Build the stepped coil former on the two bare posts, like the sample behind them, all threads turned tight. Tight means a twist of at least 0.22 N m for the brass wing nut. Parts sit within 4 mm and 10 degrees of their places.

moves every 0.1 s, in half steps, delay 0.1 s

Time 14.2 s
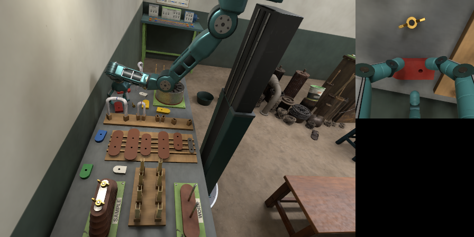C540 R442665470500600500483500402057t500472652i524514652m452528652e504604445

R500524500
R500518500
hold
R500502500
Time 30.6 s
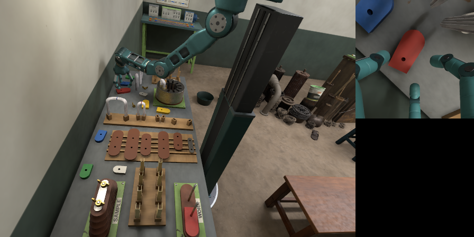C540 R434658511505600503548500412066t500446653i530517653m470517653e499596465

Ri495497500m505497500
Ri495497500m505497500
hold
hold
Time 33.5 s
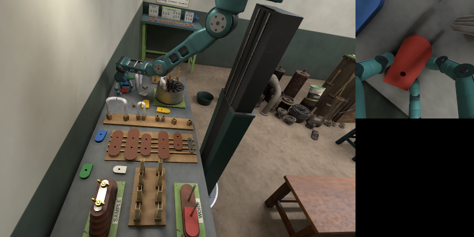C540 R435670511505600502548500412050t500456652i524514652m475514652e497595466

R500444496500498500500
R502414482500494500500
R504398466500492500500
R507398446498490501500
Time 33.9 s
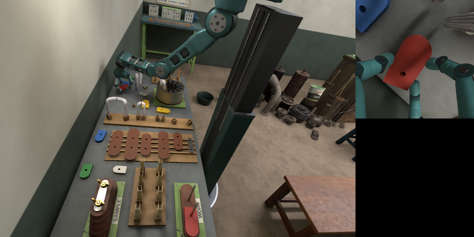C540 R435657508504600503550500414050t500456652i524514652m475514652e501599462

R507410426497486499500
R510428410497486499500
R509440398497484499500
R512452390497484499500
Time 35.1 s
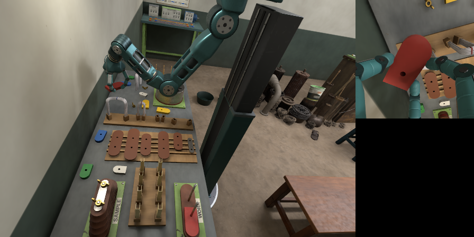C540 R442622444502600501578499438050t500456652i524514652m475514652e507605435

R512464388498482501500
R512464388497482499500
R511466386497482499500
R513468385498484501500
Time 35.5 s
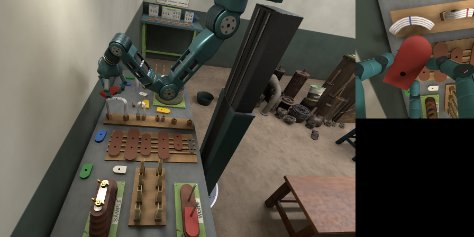C540 R445615420501600501586499448050t500456652i524514652m475514652e504602424

R513474387498484501500
R513490387498486501500
R512512390500486500500
R509550408500488500500
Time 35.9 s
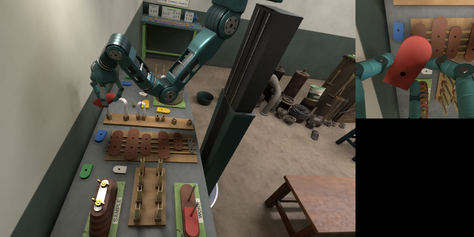C540 R448611395500600501591500459050t500456652i524514652m475514652e505599412

R506578433498490501500
R505578464498492501500
R502560488498494501500
R500534500
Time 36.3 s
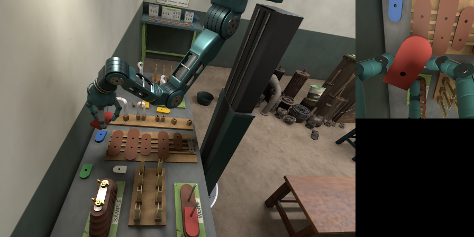C540 R449626383500600501594500465050t500456652i524514652m475514652e511602411

hold
hold
hold
B497500501
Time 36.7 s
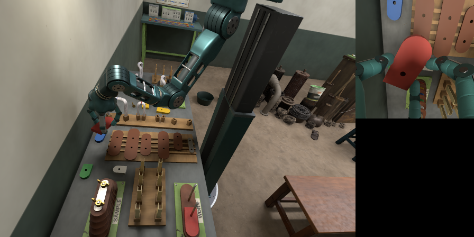C540 R449628383500600500594500466050t500456652i524514652m475514652e512603412

B488500504
B475500509
B462499514
B451499518
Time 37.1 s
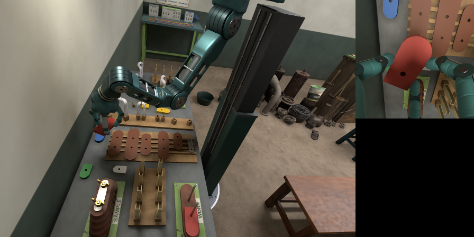C540 R456629381501600500595499467050t500456652i524514652m475514652e522603411

B443499520
B438499521
B437499523
R500500500 B438499522
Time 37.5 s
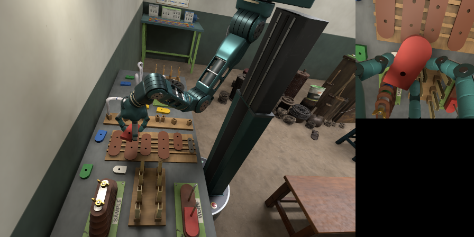C540 R486628377500600500596500473050t500456652i524514652m475514652e549603411

B442499521
B450499518
R498500501 B460499514
B471500510
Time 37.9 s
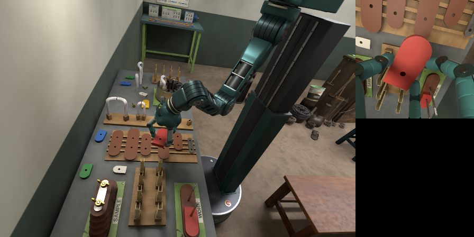C540 R515628374500600500598500479050t500456652i524514652m475514652e573603412

B484500505
hold
R491504499
hold
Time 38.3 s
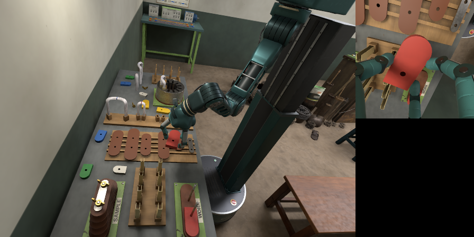C540 R521628374500600500598500480050t500456652i524514652m475514652e577603412

R500500500
hold
hold
hold
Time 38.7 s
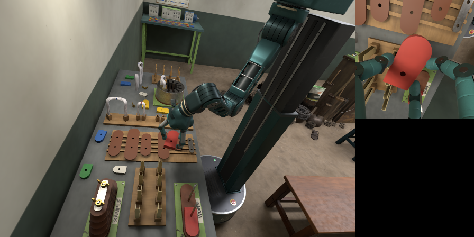C540 R520628374500600500598500480050t500456652i524514652m475514652e577603412

hold
hold
hold
R513498480500498500500
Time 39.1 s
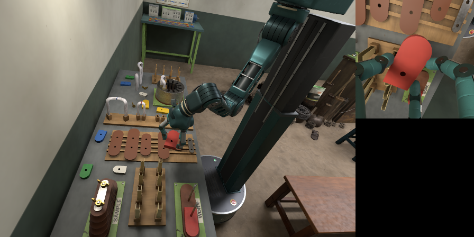C540 R520628374500600500598500480050t500456652i524514652m475514652e577603412

R527498455500494500500
R541500430502488499500
R550500414502486499500
R554500408502482499500
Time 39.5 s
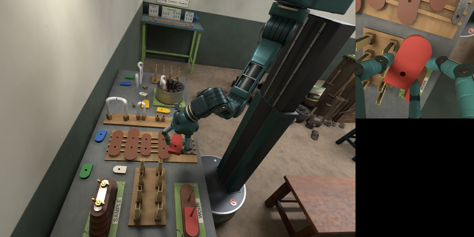C540 R527628363501600501599500486050t500456652i524514652m475514652e580600405

R555500410502482499500
R553506410502482499500
R550512414501484497500
R539520435501488497500
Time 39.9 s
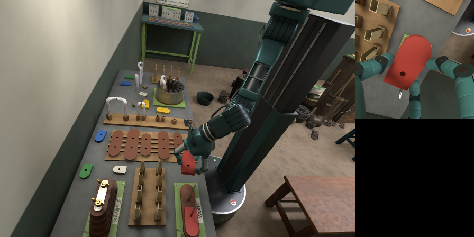C540 R538629344501600504600499500050t500456652i524514652m475514652e584595395

R523524461500492500500
R510516483
hold
hold
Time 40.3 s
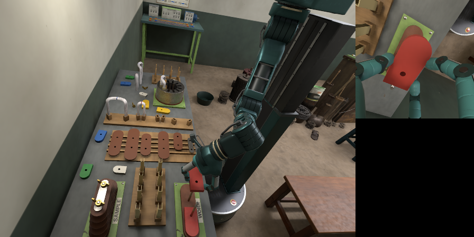C540 R543633336501600504600499504050t500456652i524514652m475514652e586594393

hold
R500506500
R500512500498502501500
R501514502
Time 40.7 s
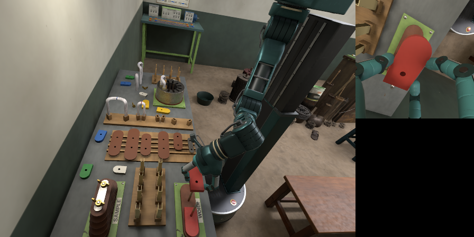C540 R543634336501600504600499504050t500456652i524514652m475514652e586594393

R499512503
R498510501
R500508500
hold
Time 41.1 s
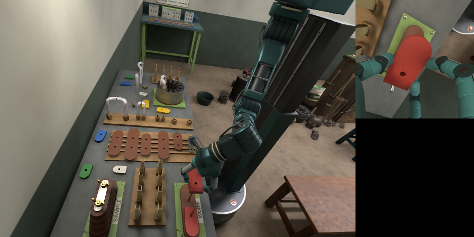C540 R543636336501600503600499503050t500456652i524514652m475514652e586595394

R500502500
hold
hold
R500508500
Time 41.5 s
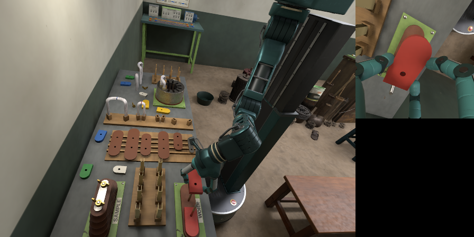C540 R543637336501600503600499503050t500456652i524514652m475514652e586595394

R500518500
R501522502
R501518502
R500514500
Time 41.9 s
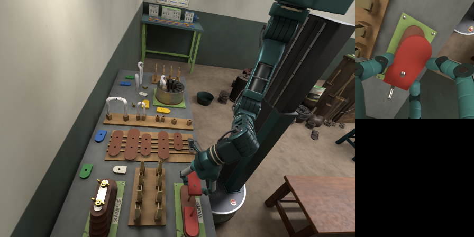C540 R543641336501600503600499504050t500456652i524514652m475514652e586595394

R500510500
hold
R500502500
R500500500
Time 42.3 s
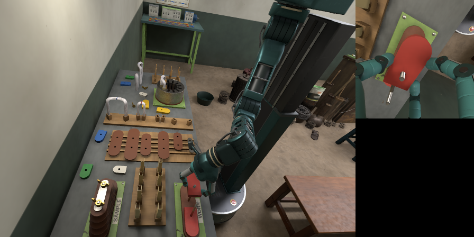C540 R543642336501600503600499504050t500456652i524514652m475514652e587596395

hold
hold
hold
R500514500
R501528502
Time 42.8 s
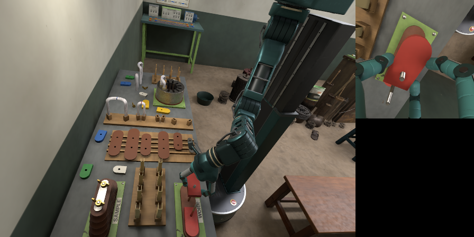C540 R543643336501600503600499504050t500456652i524514652m475514652e587596395

R501544502
R501554502
R501560502
R499558503
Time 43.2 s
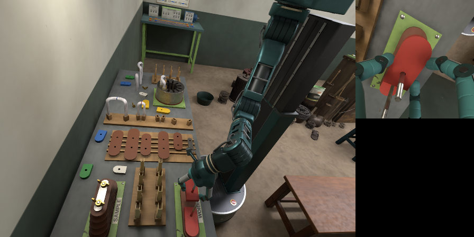C540 R543654336501600503600499504050t500456652i524514652m475514652e587597396

R498548501
R500536500
R501520502
hold
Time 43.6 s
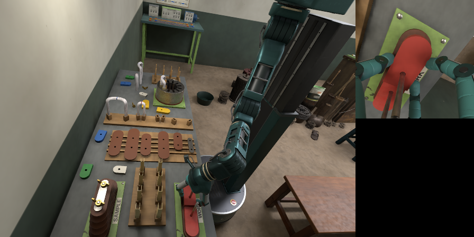C540 R543662336501600503600499504050t500456652i524514652m475514652e587596395

hold
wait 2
Rt500490501i503502500m497502500
Rt500491500
Rt500491500i503502499m497502499
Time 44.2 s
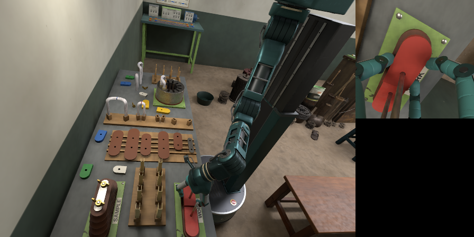C540 R543662336501600503600499504055t500451653i525514652m474515652e587596395

Rt500491500i503502500m497502500
Rt500493500m499501500
Ri501501501
hold
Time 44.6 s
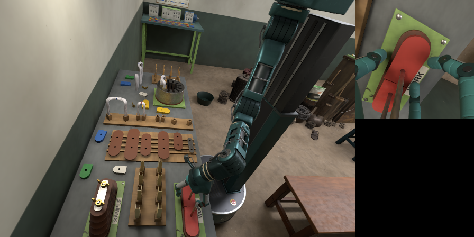C540 R543662337501600503600499503067t500441653i528516652m471517652e587596395

hold
hold
R500474500
R500442500
R500412500
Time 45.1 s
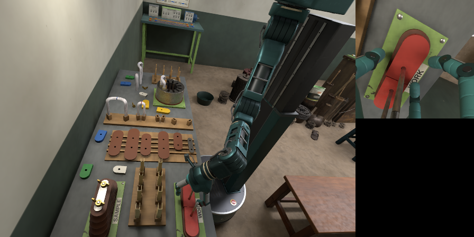C540 R543656336500600503600499503067t500440653i528516652m471517652e587597396

R498394501
R490390508
R477402522
R452438547
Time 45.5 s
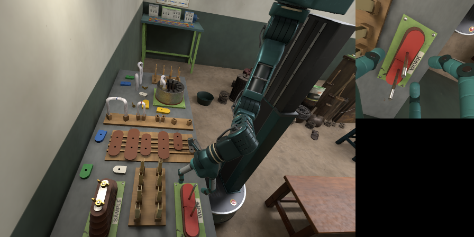C540 R541634338500600503600500504067t500440653i528516652m471517652e585595395

R428476569500498500500
R416504582
R415516583500498500500
R418522580500498500500
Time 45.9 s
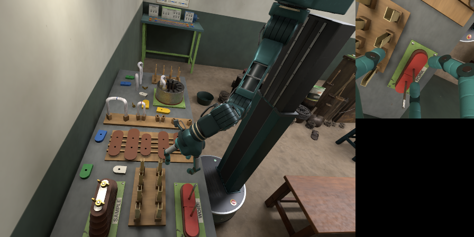C540 R524633355501600502600499505067t500440653i528516652m471517652e578598404

R419524577498498501500
R418524580498498501500
R418526580
R418526580498498501500
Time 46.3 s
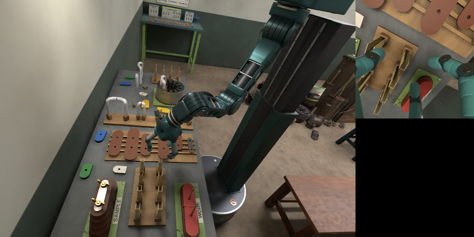C540 R506638371501600502600499506067t500440653i528516652m471517652e571600413

R418524580
R419526579498498501500
R421532577
R424542573499498503500
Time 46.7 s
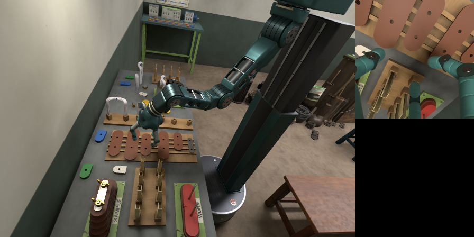C540 R489644388501600500600499508067t500440653i528516652m471517652e563598420

R430548567
R450550548
R472544528
R491526510
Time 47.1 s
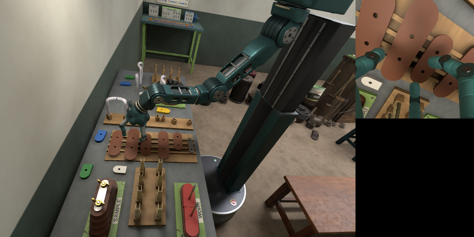C540 R477654399501600500600499508067t500440653i528516652m471516652e556594425

hold
hold
hold
R500500500
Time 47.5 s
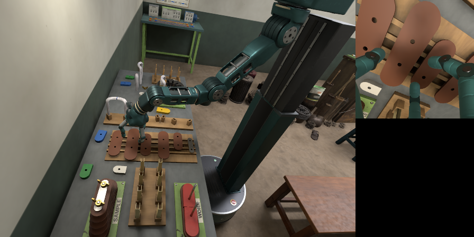C540 R477655399500600500600500508067t500440653i528516652m471516652e556595425

hold
hold
R500500500
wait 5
R497518499
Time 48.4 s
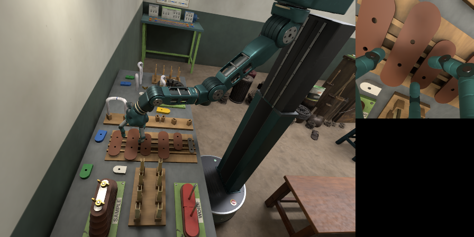C540 R477655399500600500600500508067t500440653i528516652m471516652e556595425

R493536498
R493544498
R497540499
R500528500
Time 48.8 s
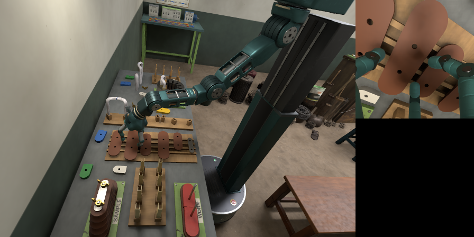C540 R476664399500600500600500508067t500440653i528516652m471516652e554592424

R500516500
R500506500
R503502501
R504504500
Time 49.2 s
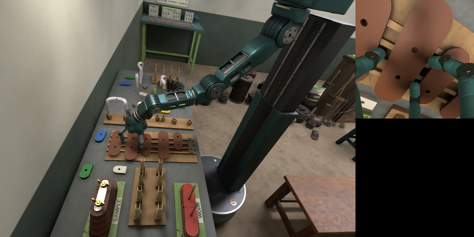C540 R476666399500600500600500508067t500440653i528516652m471516652e553592424

R506506500
R504508500
R503510501
R500508500
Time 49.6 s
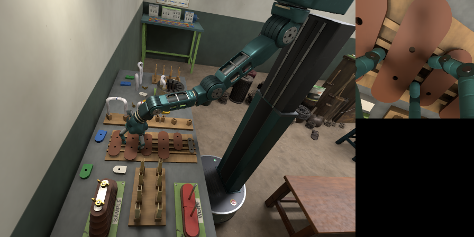C540 R477668399500600500600500508067t500440653i528516652m471516652e554592424

hold
hold
hold
Rt500510500
hold
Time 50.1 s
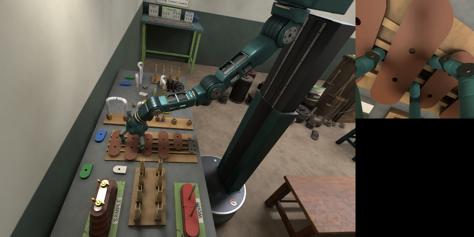C540 R477668399500600500600500508066t500442653i528516652m471516652e554592424

Rt500510499
Rt500510499
Rt500511499
Ri499499501m501499501
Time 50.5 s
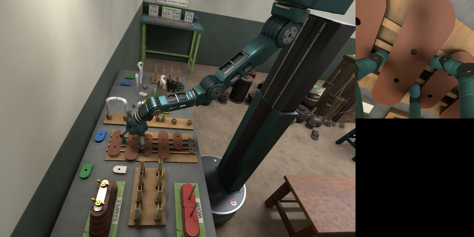C540 R477668399500600500600500508064t500446652i529517652m471517652e554592424

Rt500511499m502499501
Rm503498501
Ri497498499m503498499
hold
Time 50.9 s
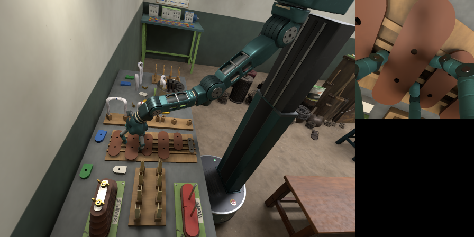C540 R477668399500600500600500508064t500447652i529517653m471517654e554592424

hold
hold
R500474500
R502444499
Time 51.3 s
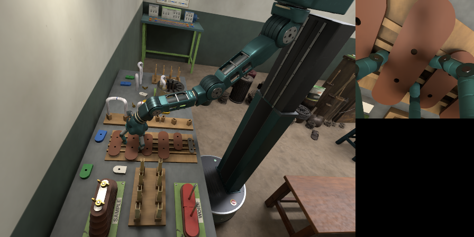C540 R477666399500600500600500508063t500447652i529517653m471517653e554593424

R507414491
R516396481
R530394467
R544406453
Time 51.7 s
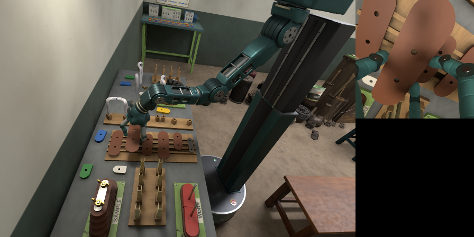C540 R480646395499600500600501508063t500447652i529517653m471517653e558596423

R557426437
R567444424
R573462417501500497500
R576476416
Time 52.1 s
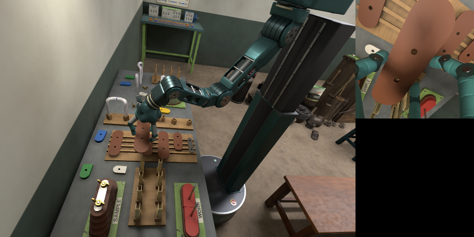C540 R494633380500600500600500508063t500447652i529517653m471517653e564597416

R578486413
R578490413499502498500
R578490415
R576490416499500498500
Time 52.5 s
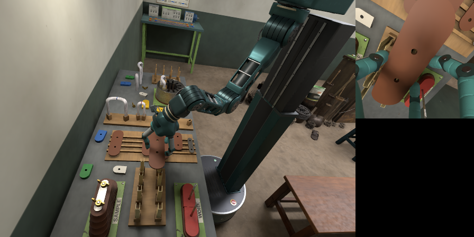C540 R511631362501600500600499507063t500447652i529517653m471517653e572597407

R578490413
R578490413499500498500
R578492413
R576496416
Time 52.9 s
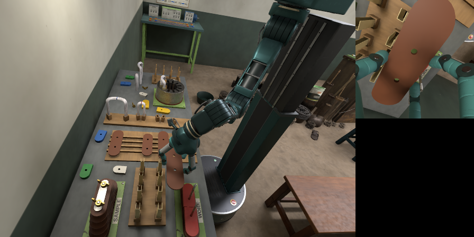C540 R528629343501600500600499508063t500447652i529517653m471517653e578594397

R576506416
R572518420
R553530443
R531534469
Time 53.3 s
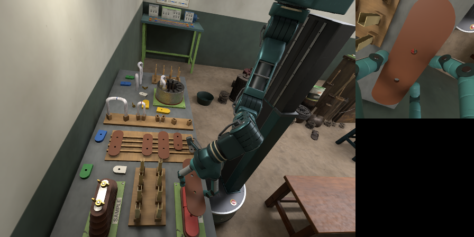C540 R543633328501600500600499507063t500447652i529517653m471517653e585589388

R512522487
hold
hold
hold
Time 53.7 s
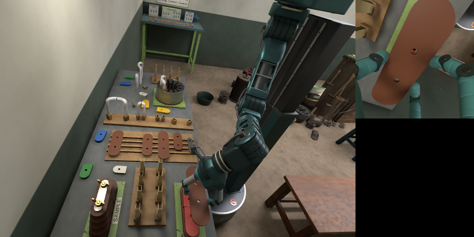C540 R544635326502600500600498508063t500447652i529517653m471517653e586589388

R500504500
R500508500
R500510500
R501510502
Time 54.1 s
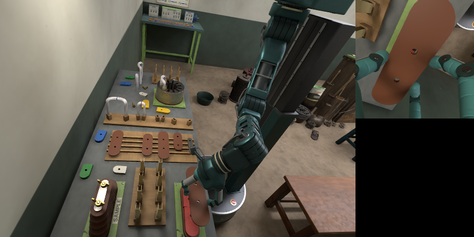C540 R544637326502600500600498508063t500447652i529517653m471517653e586589388

R501510502
R500508500500502500500
hold
R499498498500500500500
